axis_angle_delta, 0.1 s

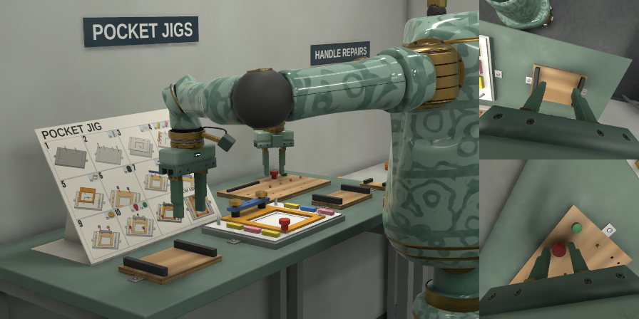R 543 -521 38, 0 0 -100, -85 -52 0, 35. L 487 264 126, 0 0 -100, 35 94 0, 50. Base. Camera -39 1518 479, 31 -93 -19, -95 -32 -2

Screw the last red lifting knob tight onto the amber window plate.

right position: 0.0 0.0 -0.1; rotation: -0.67 -0.18 -0.72 0.7; gripper: 0.0
left position: 0.0 0.0 0.0
base: 0.0 0.0 0.0
